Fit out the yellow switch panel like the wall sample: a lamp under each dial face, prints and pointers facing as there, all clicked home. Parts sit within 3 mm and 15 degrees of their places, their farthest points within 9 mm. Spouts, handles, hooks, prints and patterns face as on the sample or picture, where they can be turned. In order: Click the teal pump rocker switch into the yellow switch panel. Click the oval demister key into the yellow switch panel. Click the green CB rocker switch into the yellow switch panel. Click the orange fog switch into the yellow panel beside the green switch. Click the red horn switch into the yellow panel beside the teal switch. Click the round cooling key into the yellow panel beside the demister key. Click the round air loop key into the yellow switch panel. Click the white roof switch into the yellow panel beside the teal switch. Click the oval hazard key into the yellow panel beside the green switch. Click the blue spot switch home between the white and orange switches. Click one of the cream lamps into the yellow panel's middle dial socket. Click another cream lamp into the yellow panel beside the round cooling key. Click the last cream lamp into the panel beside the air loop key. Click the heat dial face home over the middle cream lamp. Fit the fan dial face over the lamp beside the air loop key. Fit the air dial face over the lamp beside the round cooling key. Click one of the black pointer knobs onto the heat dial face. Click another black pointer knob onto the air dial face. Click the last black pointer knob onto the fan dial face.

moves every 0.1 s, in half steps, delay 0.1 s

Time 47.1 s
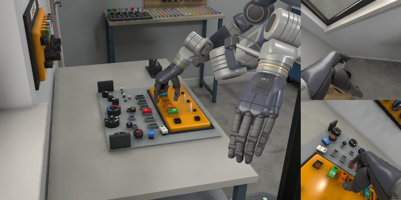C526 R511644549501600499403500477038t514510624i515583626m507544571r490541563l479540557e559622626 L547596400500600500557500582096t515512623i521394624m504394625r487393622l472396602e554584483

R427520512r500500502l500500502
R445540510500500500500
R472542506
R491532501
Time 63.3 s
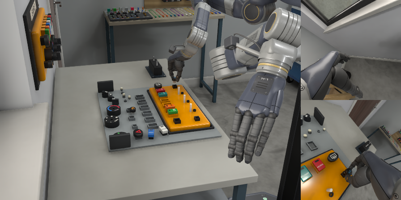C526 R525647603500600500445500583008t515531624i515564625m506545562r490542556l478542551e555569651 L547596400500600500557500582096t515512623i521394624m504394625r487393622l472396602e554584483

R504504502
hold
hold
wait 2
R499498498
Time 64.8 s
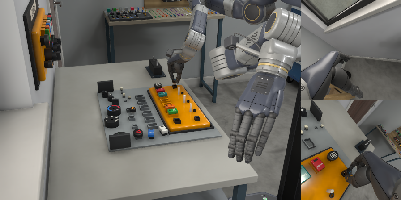C526 R525649603505600505447499585008t515531624i515564625m506545562r490542556l478542551e552571648 L547596400500600500557500582096t515512623i521394624m504394625r487393622l472396602e554584483

R501508502
R504508502
R504508499e494502492
R502510499
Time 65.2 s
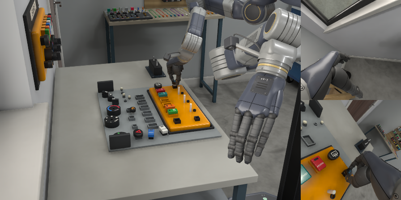C526 R525651603508599507448499585008t515531624i515564625m506545562r490542556l478542551e551572647 L547596400500600500557500582096t515512623i521394624m504394625r487393622l472396602e554584483

R500506500
hold
hold
R503504500
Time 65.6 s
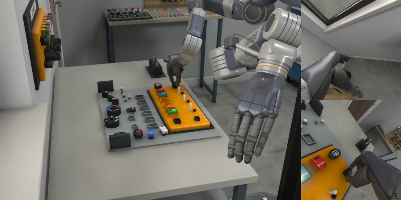C526 R525652603508599507448499585008t515531624i515564625m506545562r490542556l478542551e550573647 L547596400500600500557500582096t515512623i521394624m504394625r487393622l472396602e554584483

R503508500t503524491i504477491m500500501r500501500
R502512499t504530488i506471488
R502518499i506471487
R500522500
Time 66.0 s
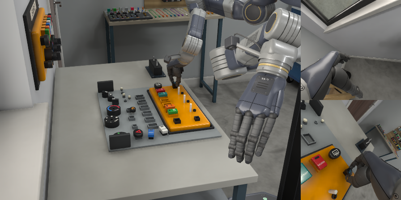C526 R525653603508599507448498585007t515532624i515563625m506545563r490543556l478542551e550573646 L547596400500600500557500582096t515512623i521394624m504394625r487393622l472396602e554584483

R501528502t504530487
hold
R503524500
R501514502
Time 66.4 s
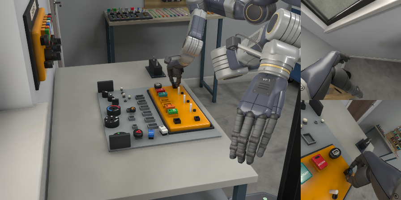C526 R525653603507599508448497585007t514532624i515564625m506545563r490543556l478542551e550574646 L548596399500600500557500582096t515512623i521394624m504394625r487393622l472396602e554584483

R501504502
R503496500
R503490500e499488498
hold
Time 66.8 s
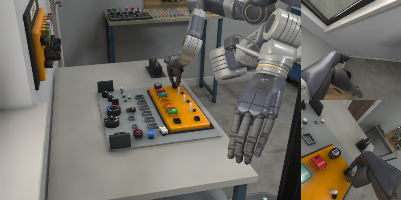C526 R525653603508599507448498585007t514532624i515563625m506545563r490543556l478542551e550574647 L547596400500600500557500582096t515512623i521394624m504394625r487393622l472396602e554584483

hold
hold
hold
R500496500
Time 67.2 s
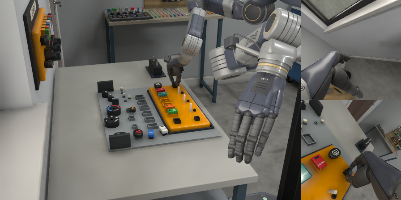C526 R525652603508599507448498585007t515532624i515563625m506545563r490543556l478542551e550572646 L547596400500600500557500582096t515512623i521394624m504394625r487393622l472396602e554584483

R500498500t502519494i503482494
R502504499t500503499i500497499
R503506500t500499500i500501500
R503502500t500498500i500502500
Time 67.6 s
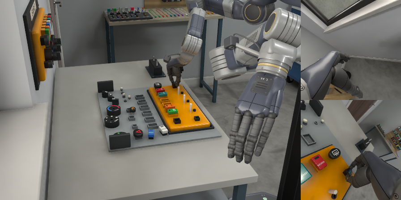C526 R525653603508599507448498585009t515531624i515564625m506545563r490543556l478542551e550573646 L547596400500600500557500582096t515512623i521394624m504394625r487393622l472396602e554584483

Rt500497500i500503500
Rt500492500i500506500m500499502r500499501l500499501
R502496499t500487500i500512500m500499505r500498504l500500503
R502480499i500508500m500498507r500499503l500499504
